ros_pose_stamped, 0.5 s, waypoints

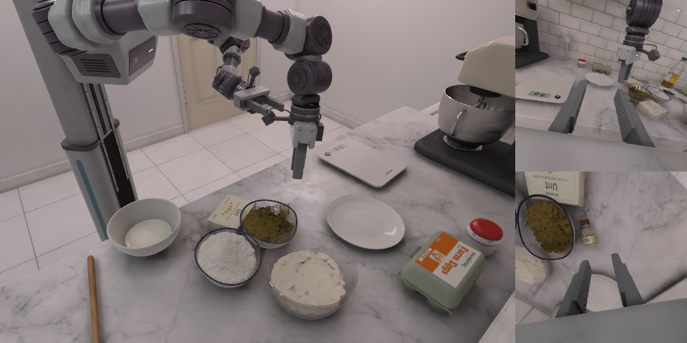R 586 -259 95, -4 -17 -99, -9 98 -16, 35. L 514 -27 150, 69 -72 0, -72 -69 0, 47. Camera 564 -879 542, -9 81 -58, 99 12 1
right_pose: {position: {x: 0.5860, y: -0.2589, z: 0.0950}, orientation: {x: 0.044, y: -0.995, z: 0.083, w: 0.023}}
right_gripper: {position: 0.0350}
left_pose: {position: {x: 0.5140, y: -0.0268, z: 0.1499}, orientation: {x: 0.652, y: -0.278, z: 0.649, w: 0.277}}
left_gripper: {position: 0.0472}

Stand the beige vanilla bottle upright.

right_pose: {position: {x: 0.5810, y: -0.2903, z: 0.0404}, orientation: {x: 0.013, y: -0.992, z: 0.121, w: 0.031}}
left_pose: {position: {x: 0.5140, y: -0.0268, z: 0.1498}, orientation: {x: 0.651, y: -0.278, z: 0.649, w: 0.278}}
